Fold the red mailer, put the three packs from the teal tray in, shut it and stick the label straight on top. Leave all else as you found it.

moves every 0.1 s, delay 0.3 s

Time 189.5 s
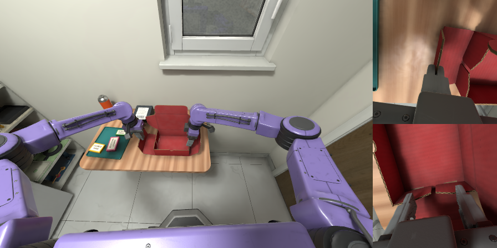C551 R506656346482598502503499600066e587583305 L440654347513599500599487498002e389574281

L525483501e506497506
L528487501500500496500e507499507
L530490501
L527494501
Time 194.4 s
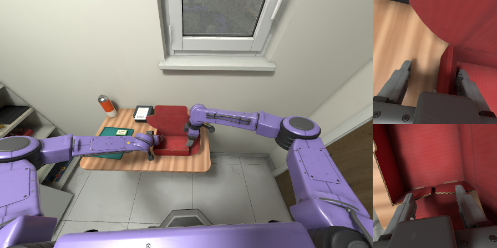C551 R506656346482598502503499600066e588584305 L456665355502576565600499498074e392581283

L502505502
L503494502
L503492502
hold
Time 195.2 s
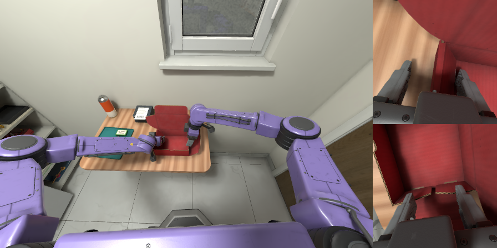C551 R506656346482598502503499600066e587584305 L458666354502576565600500498074e393582285

hold
L501501502500500500460
L502502503500500500460
L502502503500500500460
L501502502500500500460
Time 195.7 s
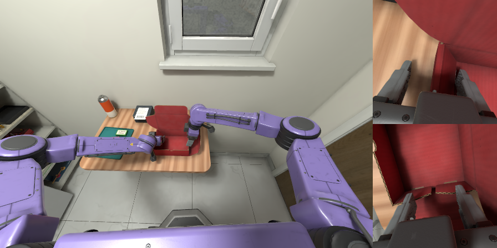C551 R506656346481598502503499600066e587584305 L458665355501575566600500498074e394582285

L500503502500500500467
L499504502
L499509501
L499514501
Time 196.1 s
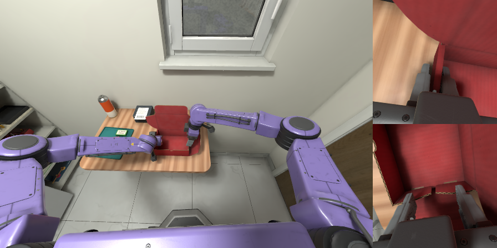C551 R506656346481598502503499600066e587584305 L459665355501575566600500498012e394582285

L499518501
L499520501
L499521501
L499520501
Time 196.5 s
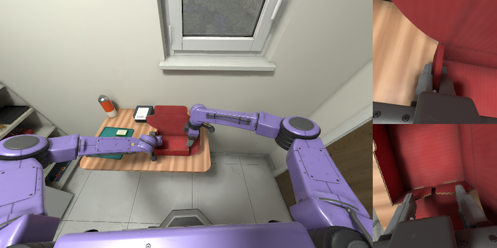C551 R506656346481598502503499600066e587584305 L459666355501575566600500498012e394582285

L499516501
L499511501
L499510501
hold
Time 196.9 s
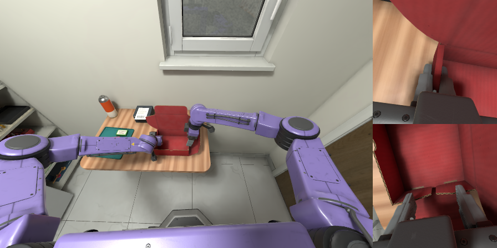C551 R506657347481598502504499600066e587584306 L459666356501575567600500498012e394583286

hold
hold
R501501500499499497508
R501491500499499494500
R500477500499499491500
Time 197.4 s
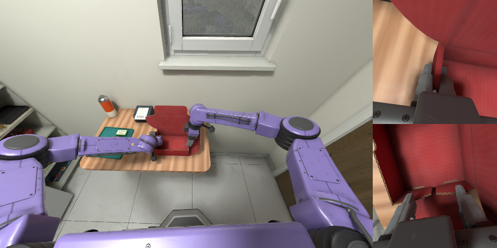C551 R506656346481598501503499600066e587584305 L459665355501575567600500498012e394582286

R499463501499500490500e486475504
R499451501499501489500e485467504
R503451501498506489500e487466502
R516463501497523492500e500469498
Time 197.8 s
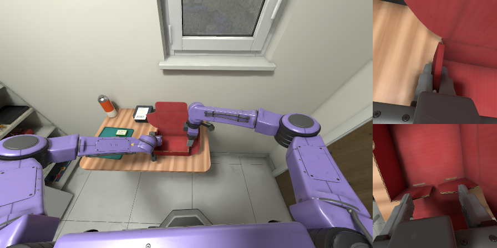C551 R506653345487599501503500600074e585581306 L459665355501574567600500498012e394582285

R530479501496543496500e518475492
R542492501496558500500e531481488
R546499501496565502500e538484484
R547502501496567503500e540486481
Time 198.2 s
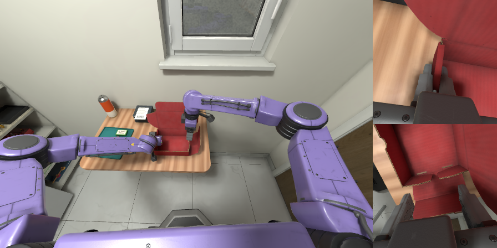C551 R509638345498600500515501599074e582571307 L459665355501574567600500498012e394582285

R547503501496567503500e539487479
R547505502496567503500e537489478
R545510502496564504500e535494478
R532528502496550508500e531509482
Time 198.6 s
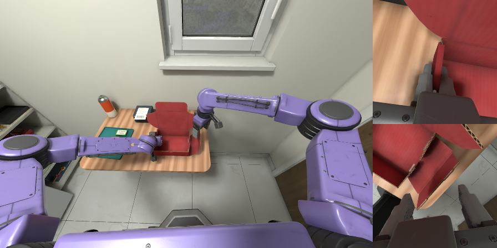C551 R523637345495600499575505566074e593565302 L459665355501574567600500498012e394582285

R515543502497533512500
R496543502498516514500
R480530503499507513500
R465512503500502510500
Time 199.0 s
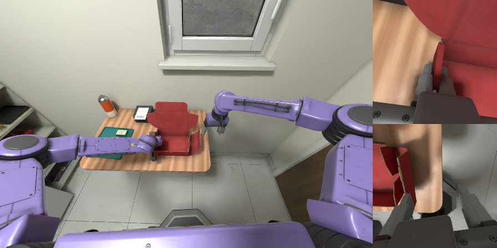C551 R536641345488599500599512507074e604563296 L459665355501574567600500498012e394582285

R453500503e477504516
R447498502e468500520
R447501503500500500500e465501520
R451507503500500498500
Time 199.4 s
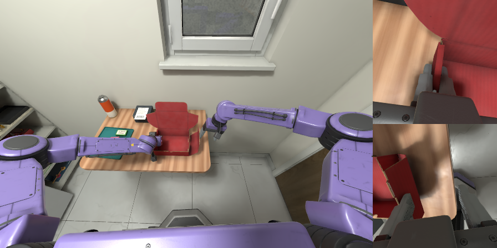C551 R530650345475597501597525498074e606569295 L459665355501574567600500498012e394582285

R455511503501500496500
R461514506508500493500
R468517509516500490500e459492513
R479520514526501487500e463487509
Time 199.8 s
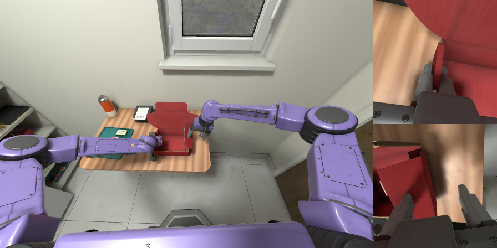C551 R516650345474597501597526497074e596570302 L459665355501574567600500498012e394583285

R488522516532502487500e463486507
R500524517537504487500e467488505
R510524517538504489500e473495504
R521521515535504491500e484503503
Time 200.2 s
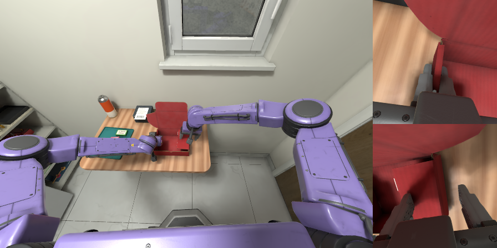C551 R504655348486597518599514500074e583568306 L459665355501574568600500498012e394583285

R525518513531503494500
R516516509521502496500
R502515506
R494518505
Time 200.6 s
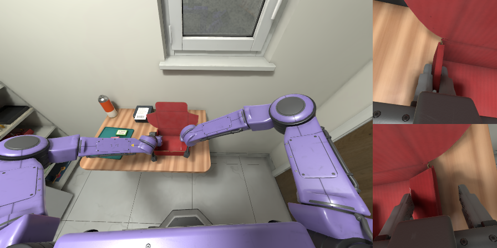C551 R508662352498584555600502499075e574565307 L459665355501573568600500498012e394583285

R493521504
R496518502
R497515502
R498505503
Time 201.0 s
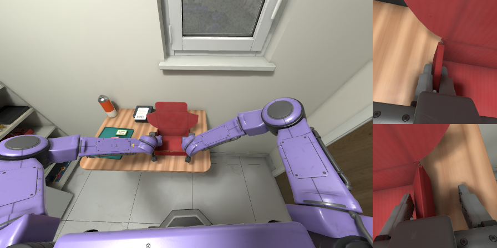C551 R509666354500575566600501499075e571569308 L459665355501573568600500498012e394583285

R498495503
R498492503
hold
hold
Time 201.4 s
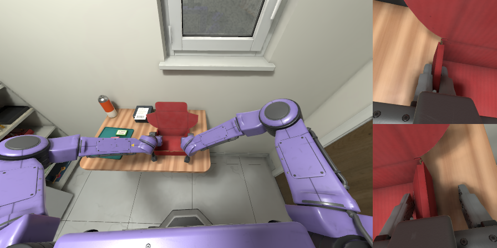C551 R508667354500576565600501499075e569570309 L459665356501573568600500499012e394583286

hold
hold
hold
hold
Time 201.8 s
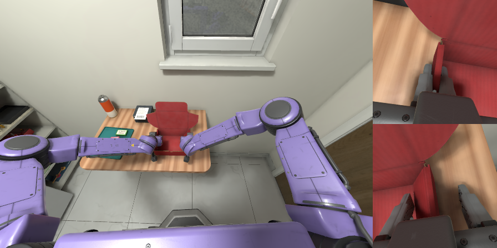C551 R507665354501575566600500498075e569569308 L459665355501573568600500498012e394583285

hold
R500502503
hold
hold
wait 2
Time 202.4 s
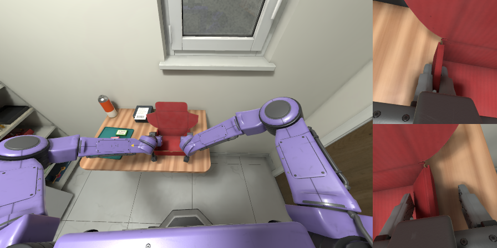C551 R507665354501575566600500498075e569569308 L459665355501573568600500498012e394583285

hold
R499502503500500500460
R498502505500499500460
R498502505500499500460
R499501504500499500466
R500502503
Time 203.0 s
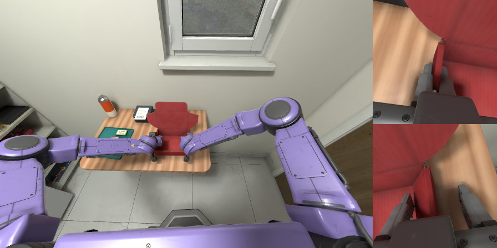C551 R507665354501575566600500498063e569569308 L459665355501573568600500498012e394583285

R501504502
R501509502
R501514502
R501518502
